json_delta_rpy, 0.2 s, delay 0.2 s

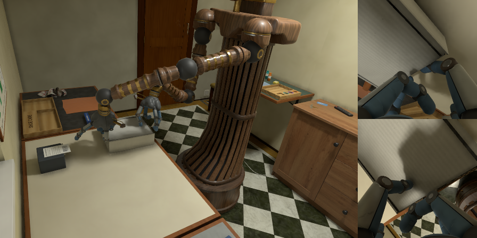R 645 46 841, 36 19 -91, -93 6 -36, 74, tips 0 -27 178, -26 0 114, 0 67 179, -140 0 161. L 898 59 832, -2 -31 -95, 7 95 -31, 29, tips 0 21 174, -26 0 113, 0 -27 178, -139 0 161. Base. Camera 1173 1208 1568, -49 -74 -47, -86 51 9

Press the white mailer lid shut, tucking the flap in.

{"right": {"grip": 0.36, "thumb": {"thumb_x": 0.0, "thumb_y": -2.4, "thumb_z": -0.4}}, "left": {"thumb": {"thumb_x": 0.0, "thumb_y": -0.1, "thumb_z": 1.1}}}
